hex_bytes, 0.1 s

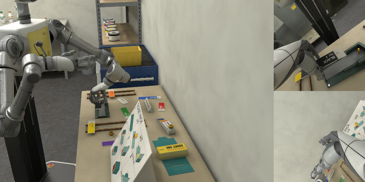R -254 371 1275, 54 -6 84, 83 19 -52, 104, tips 9 -10 133, 25 112 135, 7 113 135, -11 113 131. L -253 772 1579, -2 100 -2, 99 2 12, 19, tips 16 -26 123, 17 -74 124, 7 -48 68, -11 -47 60. Base. Camera 856, -1 40 92, 100 2 0

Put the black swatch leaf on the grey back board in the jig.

8008037FD8008008000008008008008008008008008008008008008008317F37FE800800800F5B800800800800800800800800800800800800800800800
